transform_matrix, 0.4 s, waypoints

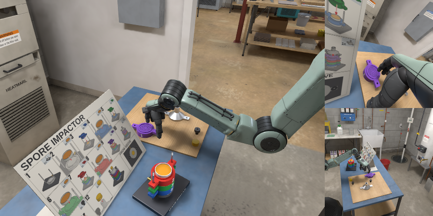R 510 355 886, -1 1 -100, 99 -11 -1, 91, tips 19 1 149, 31 111 150, 8 111 150, -14 49 80. Base. Camera -191 699 1520, 72 -39 -57, -46 -89 3
matrix: 0.106 0.994 -0.007 0.510 0.994 -0.106 0.012 0.355 0.011 -0.008 -1.000 0.886; gripper: 0.091; thumb: 0.019 0.001 0.149; index: 0.031 0.111 0.150; middle: 0.008 0.111 0.150; ring: -0.014 0.049 0.080
base: 0.000 0.000 0.000

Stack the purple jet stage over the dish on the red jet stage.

matrix: 0.270 0.963 0.000 0.574 0.963 -0.270 0.000 0.368 0.000 0.000 -1.000 0.867; index: 0.031 0.110 0.150
